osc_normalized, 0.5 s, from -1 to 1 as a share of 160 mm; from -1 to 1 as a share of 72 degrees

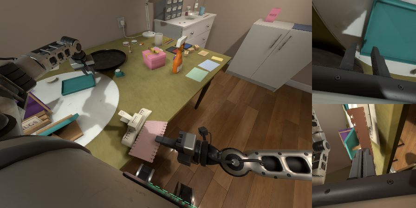R 242 71 84, 0 95 -30, 0 -30 -95, 1. L 486 649 58, 23 29 -93, -77 63 0, 30. Base. Head 23 50. Camera 111 30 446, 59 25 -77, 39 -92 0

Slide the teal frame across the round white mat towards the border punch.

[0.000, 0.000, 0.000, 0.000, 0.000, 0.000, 1.00, 0.004, 0.009, -0.033, 0.000, -0.001, 0.008, 0.45, 0.000, 0.000, 0.000, 0.000, 0.000]
